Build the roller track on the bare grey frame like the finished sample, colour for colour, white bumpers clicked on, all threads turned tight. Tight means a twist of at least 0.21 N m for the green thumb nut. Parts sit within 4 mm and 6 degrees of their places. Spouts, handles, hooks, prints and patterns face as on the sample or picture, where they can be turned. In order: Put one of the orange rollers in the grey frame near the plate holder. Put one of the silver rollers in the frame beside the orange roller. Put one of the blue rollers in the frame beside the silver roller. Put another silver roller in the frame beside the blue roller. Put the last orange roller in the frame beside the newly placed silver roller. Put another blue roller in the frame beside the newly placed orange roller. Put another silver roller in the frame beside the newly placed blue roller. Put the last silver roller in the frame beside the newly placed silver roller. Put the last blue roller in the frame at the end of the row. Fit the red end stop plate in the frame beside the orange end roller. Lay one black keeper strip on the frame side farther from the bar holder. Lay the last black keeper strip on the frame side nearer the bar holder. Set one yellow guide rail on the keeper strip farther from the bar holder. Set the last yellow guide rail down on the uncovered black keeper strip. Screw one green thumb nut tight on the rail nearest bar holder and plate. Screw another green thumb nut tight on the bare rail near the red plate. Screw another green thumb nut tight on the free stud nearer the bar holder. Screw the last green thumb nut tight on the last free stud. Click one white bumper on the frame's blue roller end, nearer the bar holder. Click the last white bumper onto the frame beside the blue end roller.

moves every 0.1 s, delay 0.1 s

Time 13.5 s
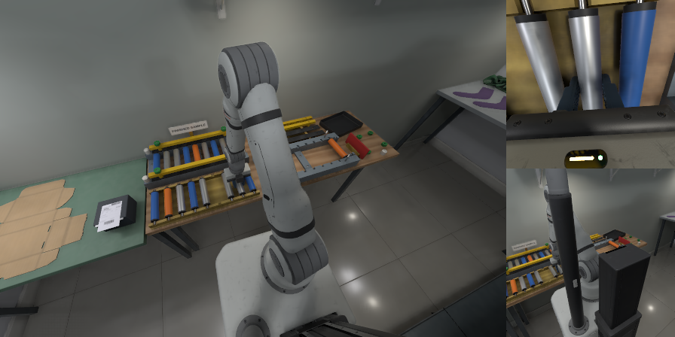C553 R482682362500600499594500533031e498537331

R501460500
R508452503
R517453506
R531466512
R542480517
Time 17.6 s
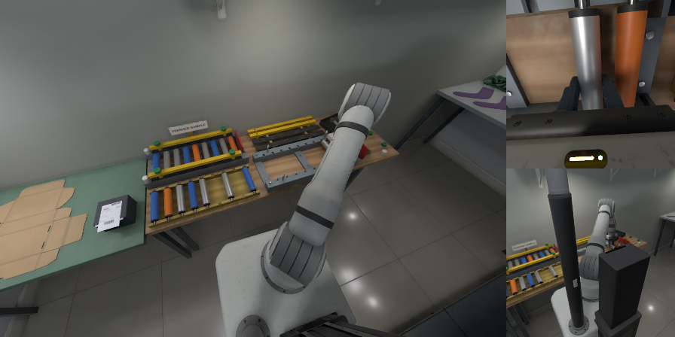C553 R607678414500600499594501533031e570565350

hold
hold
hold
hold
R500494500
R499486500
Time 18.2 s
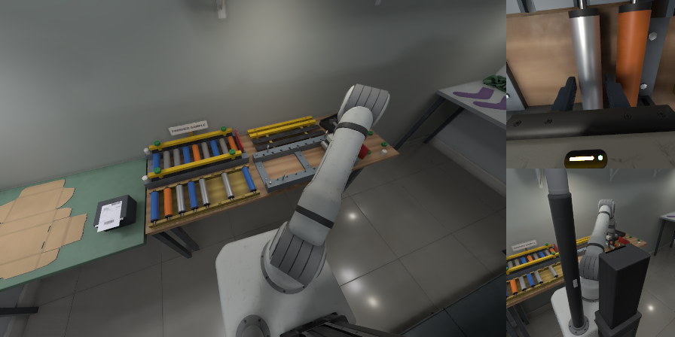C553 R607678414500600499594501533042e570565349

R498474499
R494465497500500500503
R479467492
R463478485
R453489481
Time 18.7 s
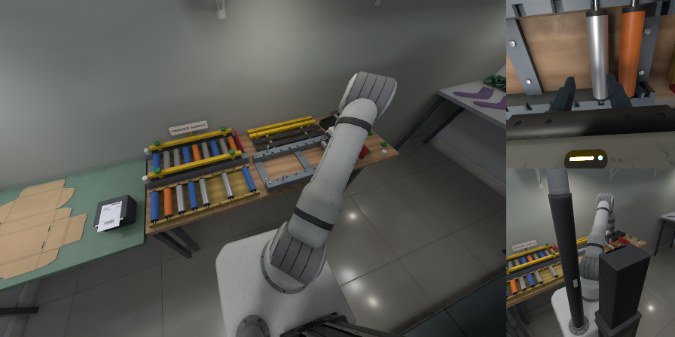C553 R601665412500600499594501533045e566556345

R451496480
R450499480
R450500480
R450500479
R450500479
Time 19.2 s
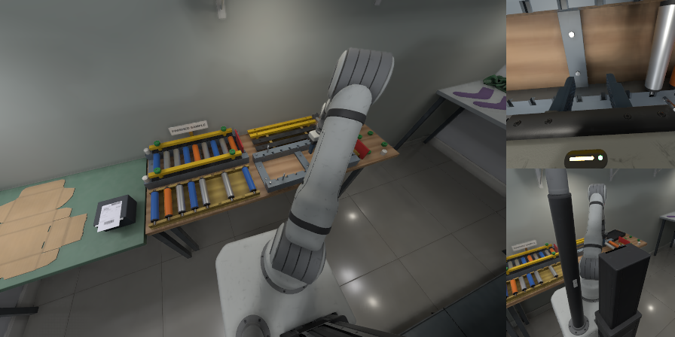C553 R572663400500600499594500533045e550540338

R450500480
R450500480
R450499479
R450499479
R449500480
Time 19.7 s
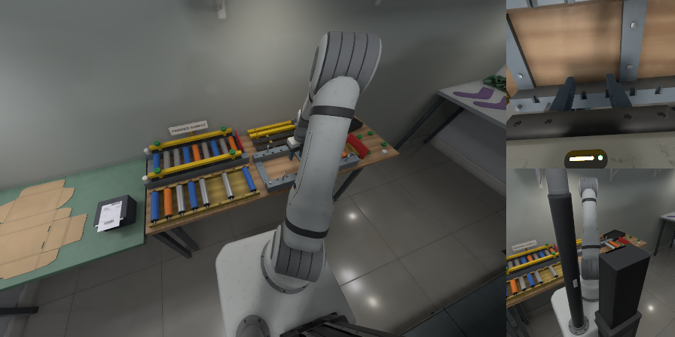C553 R546663389500600499594500533045e536533332

R449500480
R450500480
R450499480
R450500480
R450500479
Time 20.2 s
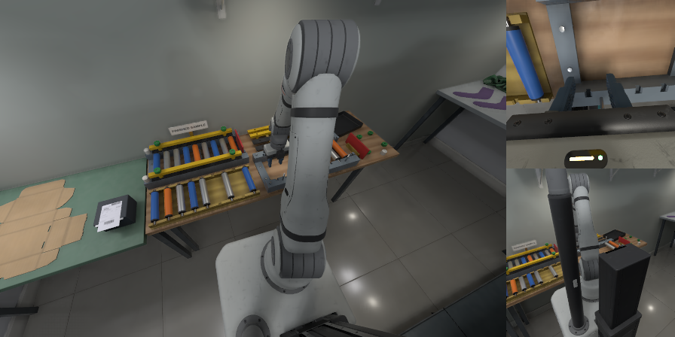C553 R520663378501600499594500533045e523528326

R450502479
R451504480
R458512484
R467519487
R481520492500500501500
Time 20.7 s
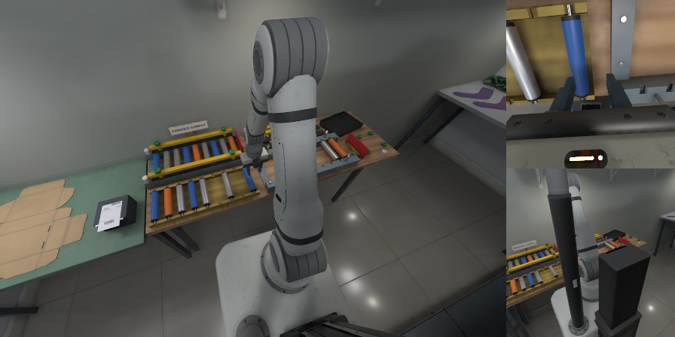C553 R497668368501600499594500533045e511529325

R492516497
R499508499
R500503500
hold
hold
R500505500
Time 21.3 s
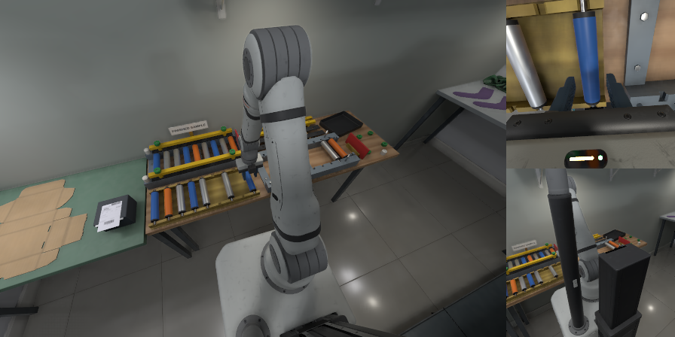C553 R495672367500600499594500533045e509531328

R500511500
R499518500
R499522500
R499520500
R499515500501500500479
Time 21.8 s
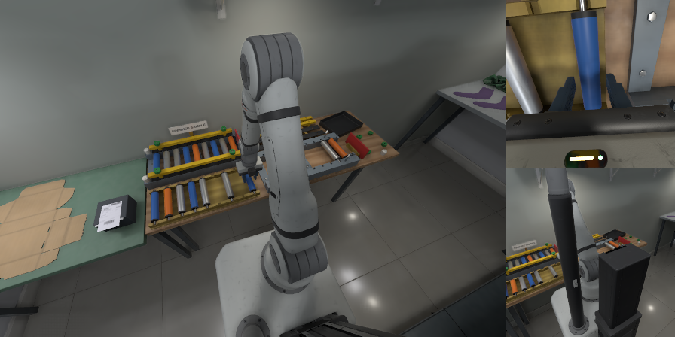C553 R495679367500600499594500533045e507536333

R500508500
R500503499
hold
R500500500
hold
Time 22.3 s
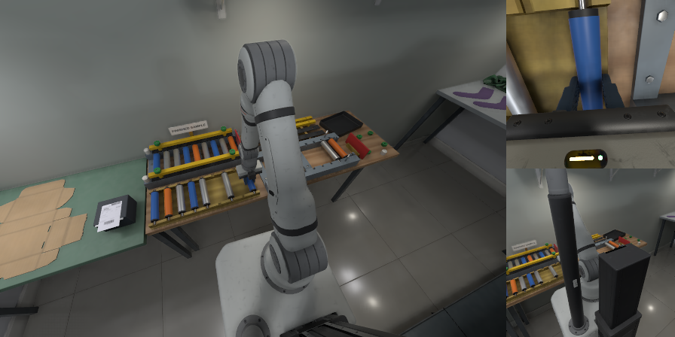C553 R495683367500600500594500533031e505538336

hold
hold
R500500500500500500490
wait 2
R500494500
R500485500
R500470500
R502457500
R511451504
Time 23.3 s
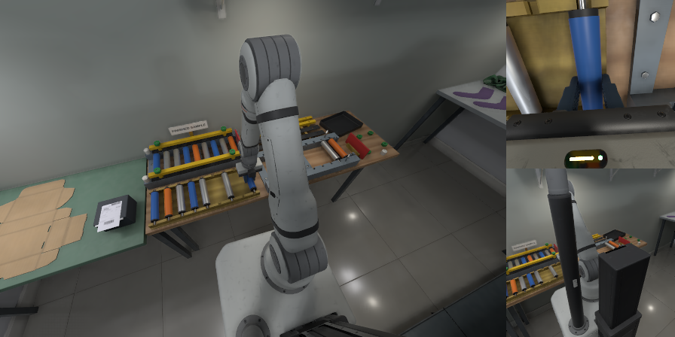C553 R495675367500600500594500533031e509531327

R522454508
R536469515
R546484519
R552495522
R553498522
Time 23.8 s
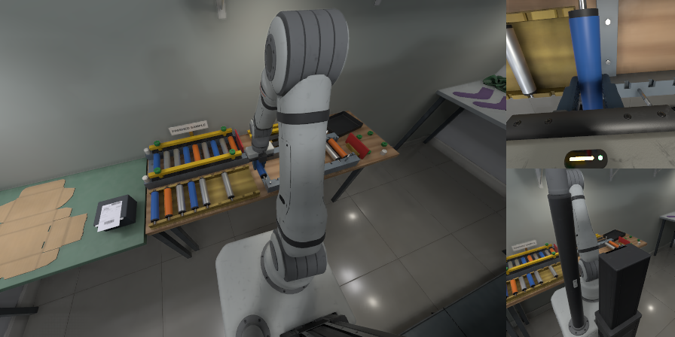C553 R508658373499600500594501533031e518525320

R554500522
R554500522
R554501522
R554501522
R554501522
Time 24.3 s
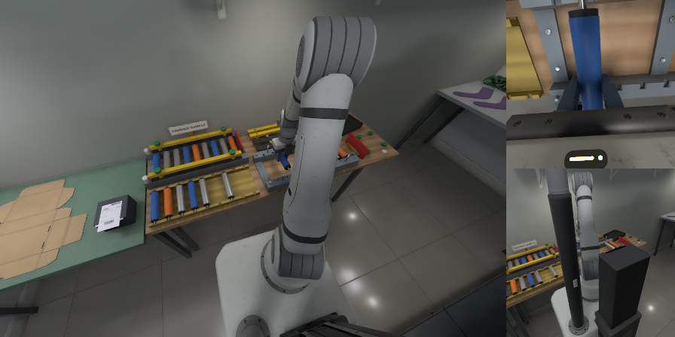C553 R539658386499600500594501533031e534530327

R553500522
R553500522
R553500522
R554500522
R554500522
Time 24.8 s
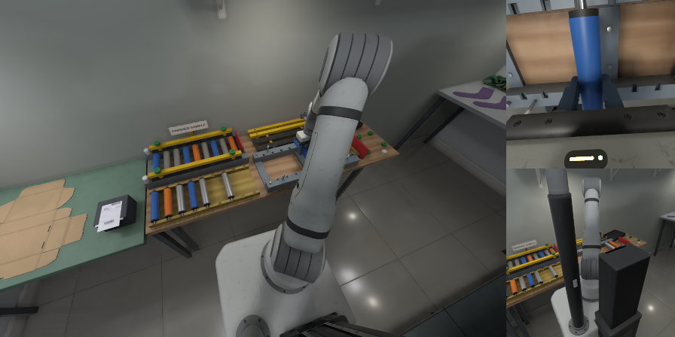C553 R566658398499600500594501533031e548537334

R553501522
R551504521
R543515518
R532525513
R517526507
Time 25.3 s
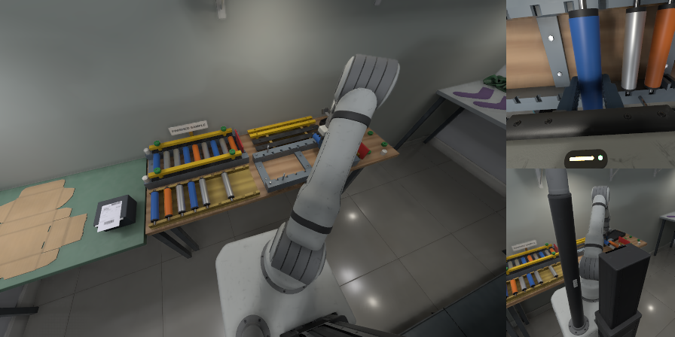C553 R592662408499600500594501533031e561550343

R506519503
R500509500
hold
hold
hold
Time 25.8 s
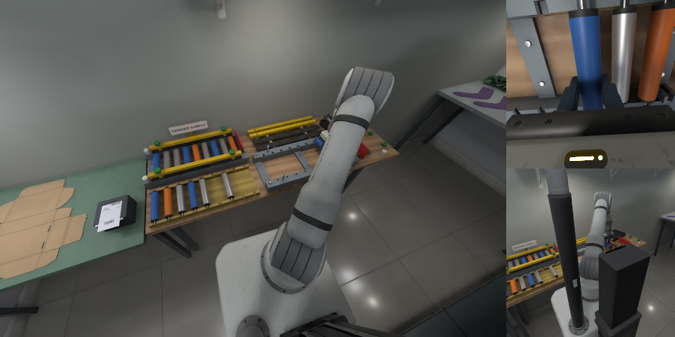C553 R595669410500600500594500533031e562553345

hold
R500506500
R500513500
R500518500
R499519500
R499515500
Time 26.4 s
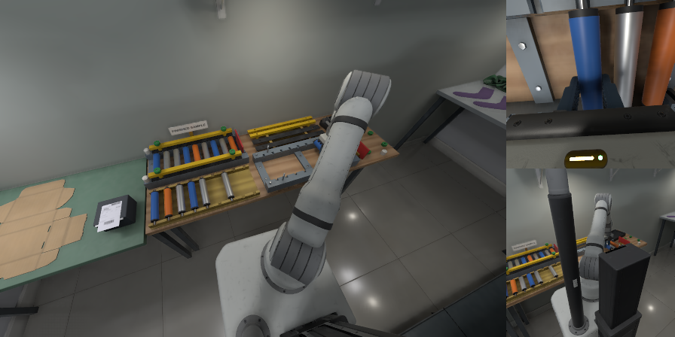C553 R595676410499600500594501533031e564557347

R500511500500500500511
R500505500
hold
hold
hold
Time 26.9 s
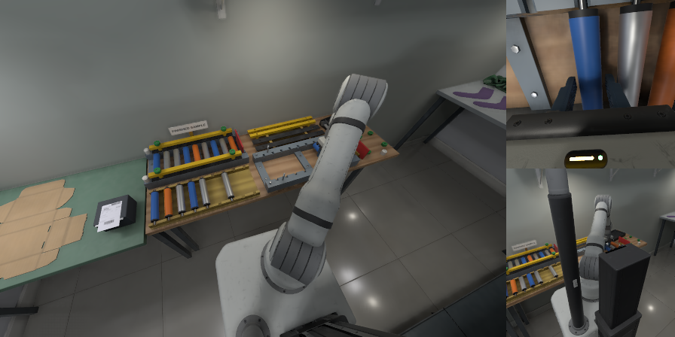C553 R594679410499600500594501533042e564558348

hold
R500494500
R500486500
R498472499
R493463496499500500503
R478467491
R462479485500500500500
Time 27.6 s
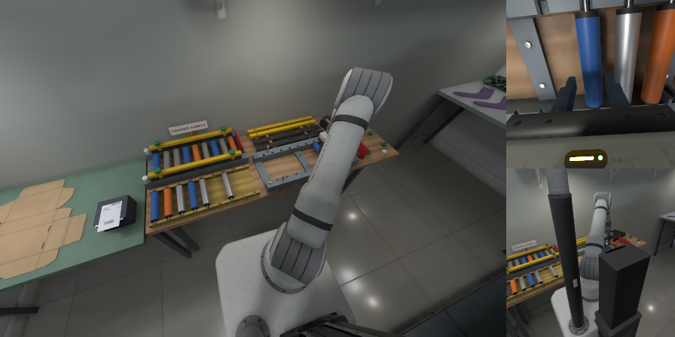C553 R592667409500600499594501533045e559550343

R452490481
R449496480
R449500479
R449500479
R448500479
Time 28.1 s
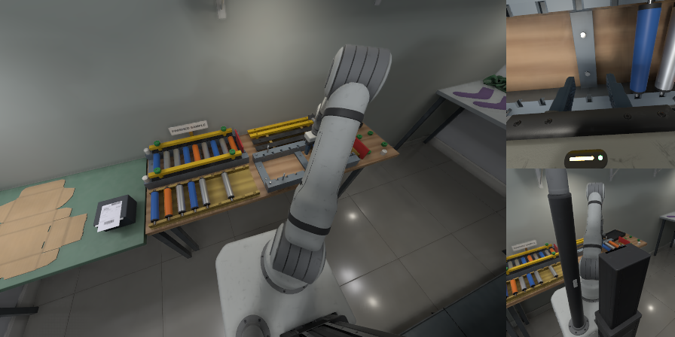C553 R567663398500600500594500533045e546538336

R448500480
R449500480
R449499479
R449500479
R449500480
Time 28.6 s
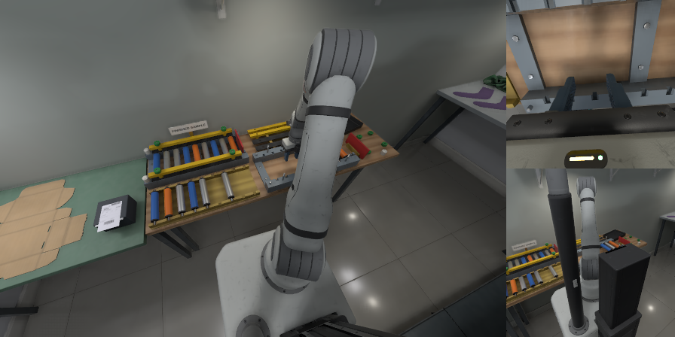C553 R540663387500600500594500533045e532531330

R449500480
R448499479
R448500479
R449500480
R449500480
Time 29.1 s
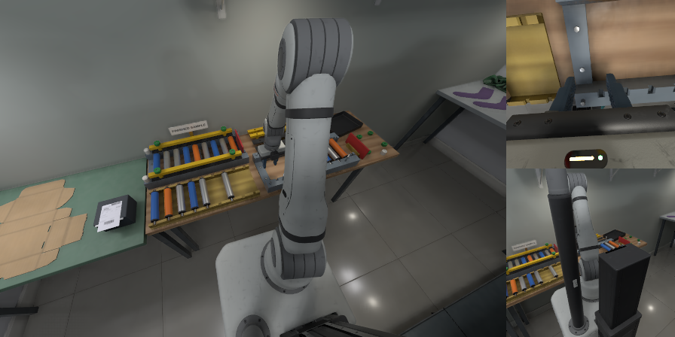C553 R513663376501600500594500533045e519528324

R449499479
R448500480
R448501480
R448502480
R450504480
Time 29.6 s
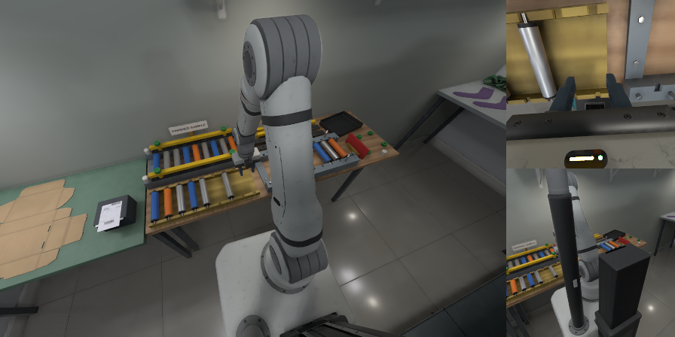C553 R487663365501600500594499533045e505527319

R456511483
R465519487
R479521493
R491517497
hold
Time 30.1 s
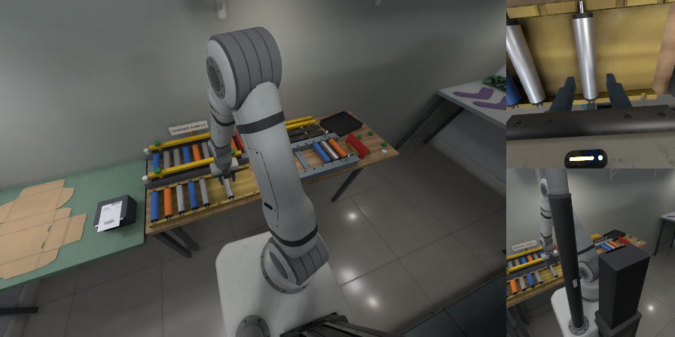C553 R469671358501600499594499533045e494532321

R500502500
hold
hold
R500506500
R500512500
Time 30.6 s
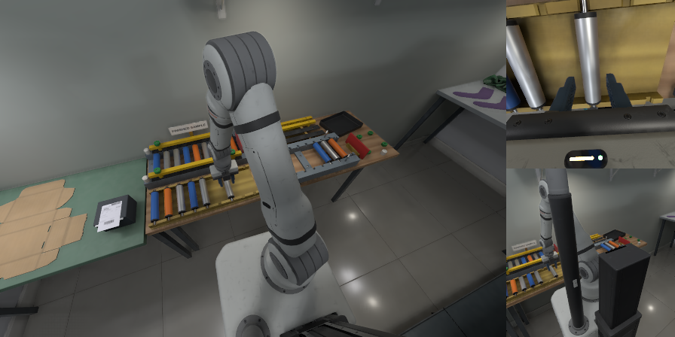C553 R469673358500600499594500533045e493533323

R500518500
R500521500
R501520500
R500515500500500500479
R500508500
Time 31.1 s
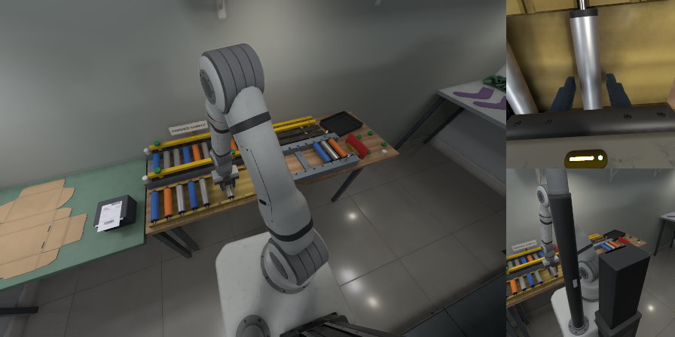C553 R469683358500600499594500533041e489539329

R500503499
R500501500
hold
hold
R500501500500500500490
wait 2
R500495500
R500487500
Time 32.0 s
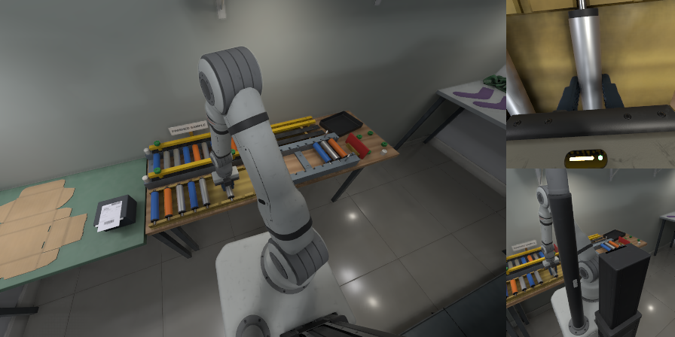C553 R469683358500600499594500533031e489539329

R500473500
R502460500
R508453503
R516453506
R530465512
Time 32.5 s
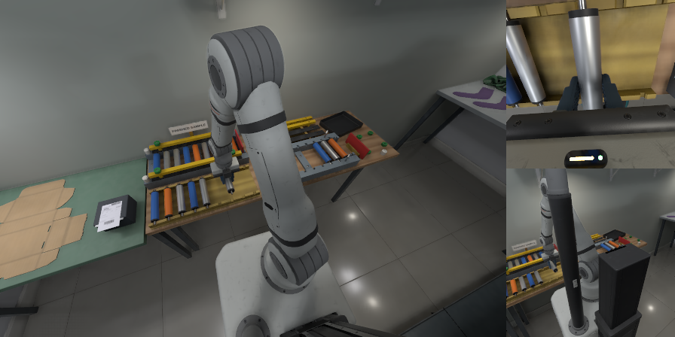C553 R472663359500600499594500533031e499528317

R542480517
R549492520
R550497520
R551499520
R551500521
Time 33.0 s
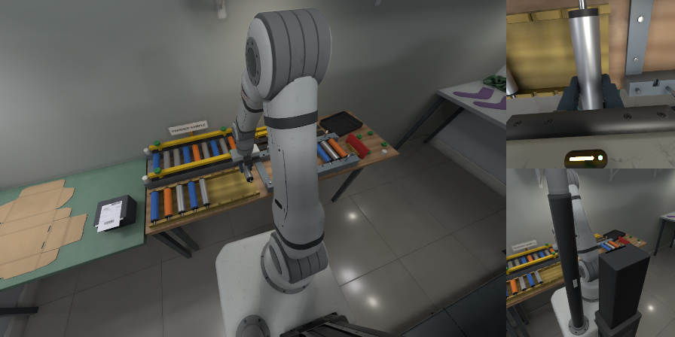C553 R496658369500600499594501533031e513525317

R551500521
R551500521
R551500521
R551500521
R551500521
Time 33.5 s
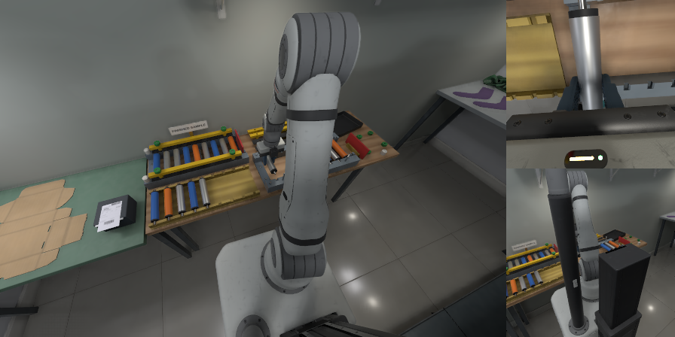C553 R522658380499600499594501533031e525527323

R551500521
R551501520
R551500521
R551500521
R551500521
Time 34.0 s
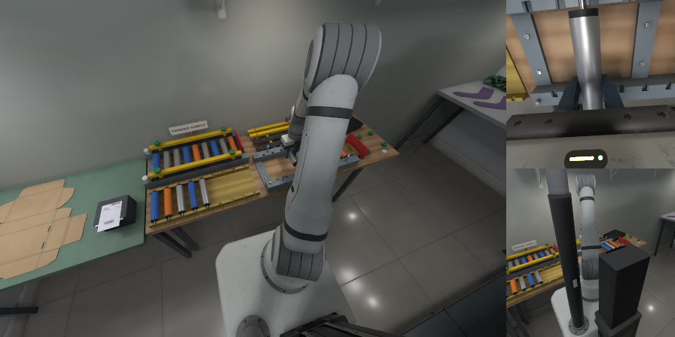C553 R549658391499600499594501533031e537532330

R551500520
R550500520
R550501520
R548505520
R539516516
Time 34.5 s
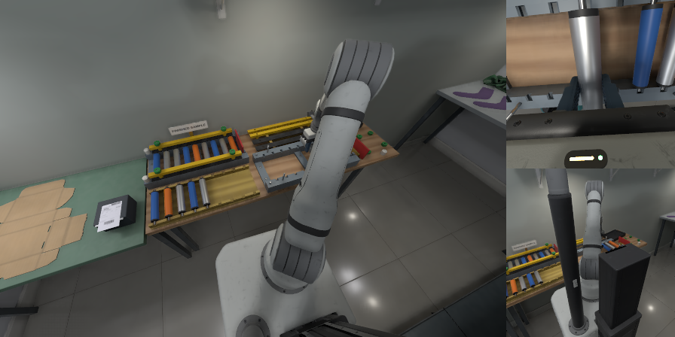C553 R575659402499600499594501533031e550540337

R527525511
R514524506
R505517502
R500508500
hold
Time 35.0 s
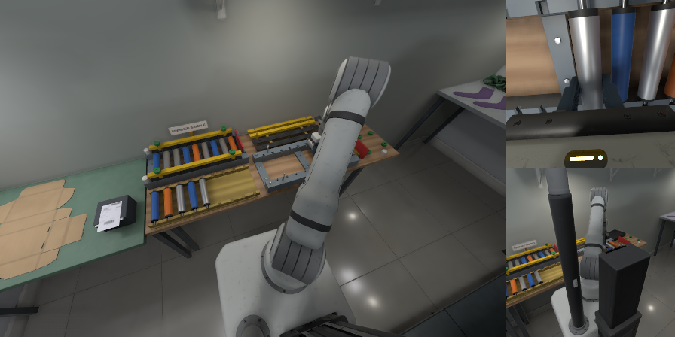C553 R582669405500600499594501533031e556548343

R500499500
hold
R500500500
R500506500
R500512500
R500517500
R500519500
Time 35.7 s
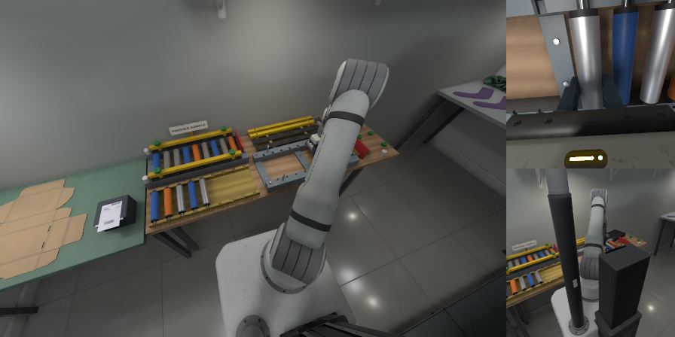C553 R582672405500600499594501533031e557549344

R500516500
R500511500500500500511
R500505500
hold
hold
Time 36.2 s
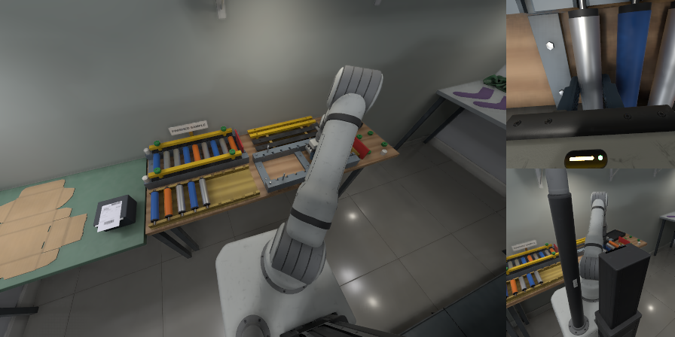C553 R583679405500600499594501533038e558553347

hold
hold
R500493499
R499484499
R496470499
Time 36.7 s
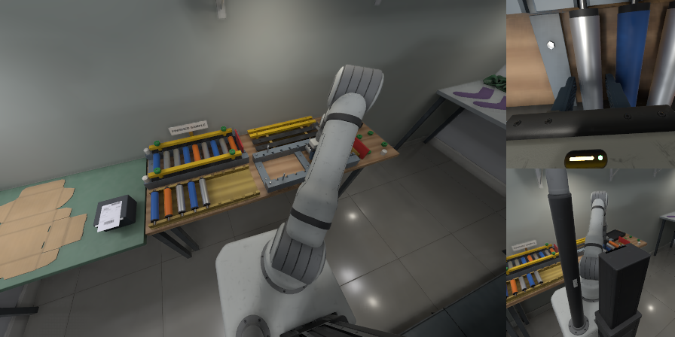C553 R582676405500600499594501533042e557552346

R490462496500500500503
R474467490
R458481483
R449492480
R447498480
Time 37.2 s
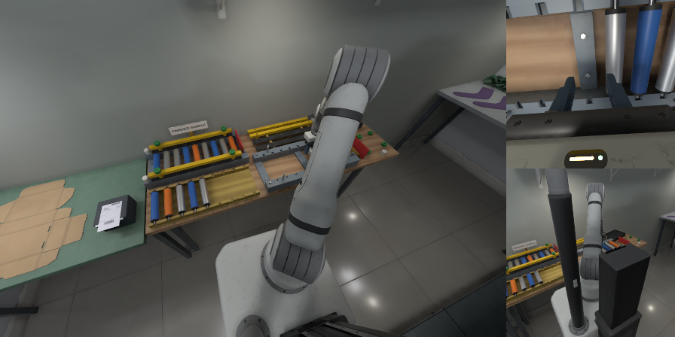C553 R567663399500600499594500533045e547539337

R446500479
R445500479
R446499479
R446499479
R446500479
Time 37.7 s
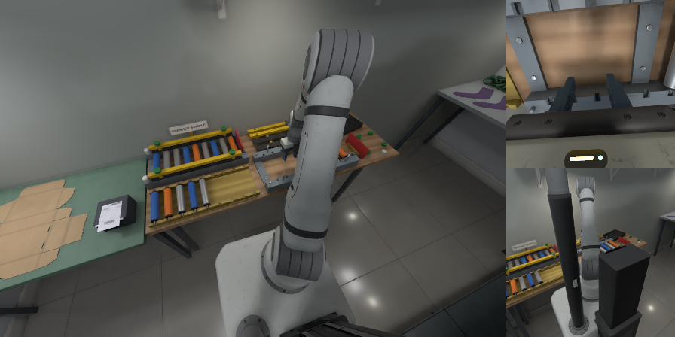C553 R538663388500600499594500533045e532532331

R446500479
R446500479
R446500479
R446500480
R446500480
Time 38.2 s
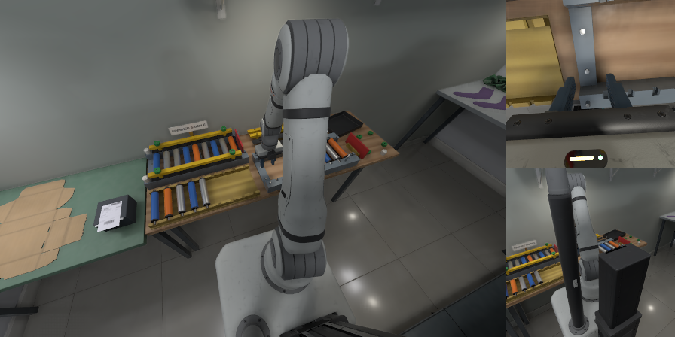C553 R510663376501600499594500533045e518528325

R446500479
R446500479
R446500480
R445500480
R445500480
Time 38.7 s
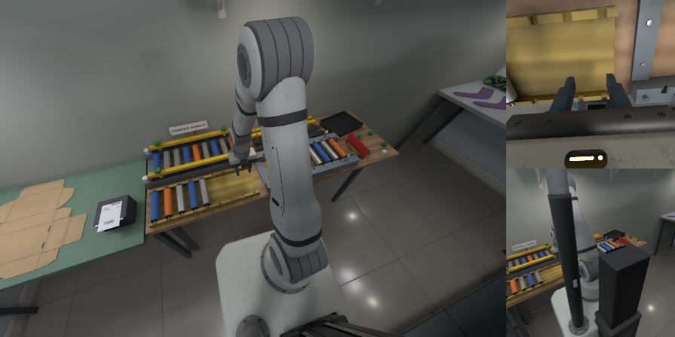C553 R482663365501600499594499533045e504528320

R445500480
R446500480
R446500479
R445500480
R445500480
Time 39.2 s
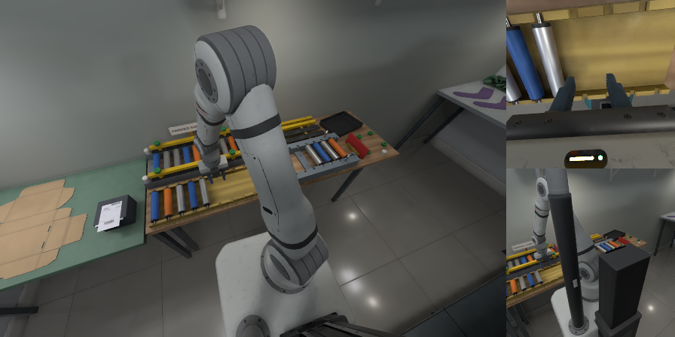C553 R454663354501600499594499533045e490530314

R445500480
R445500479
R445499479
R446500480
R446501480
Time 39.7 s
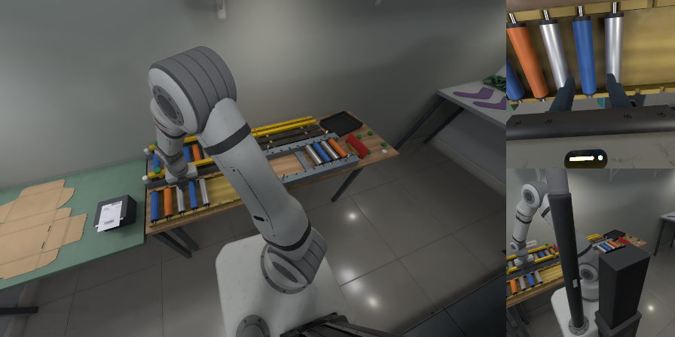C553 R426663343501600499594499533045e475535309

R447503480
R453511482
R462519485
R477521491
R490517496
